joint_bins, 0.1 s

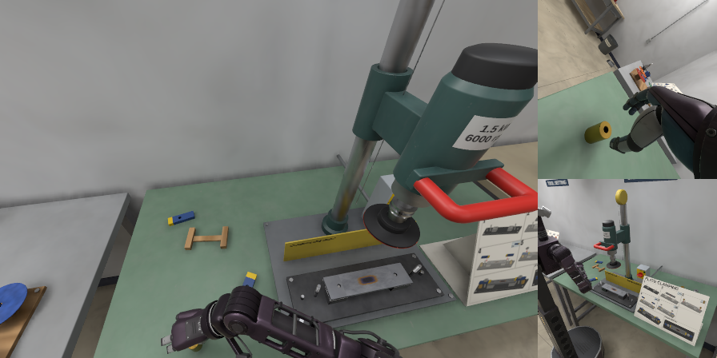R joints 14 12 -63 115 39 -62 -42, 251 168 69, 17 28 -95, -26 94 22, 50, tips 13 8 105, 20 71 106, 5 70 105, -8 34 55, -18 33 50. Torso joints 804. Base. Camera 132 -8 668, 72 -6 -69, -8 -100 0

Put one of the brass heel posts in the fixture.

128 128 128 128 128 128 128 158 128 128 128 128 128 128 128 128 128 128 128 128 128 128 128 128 128 128 128
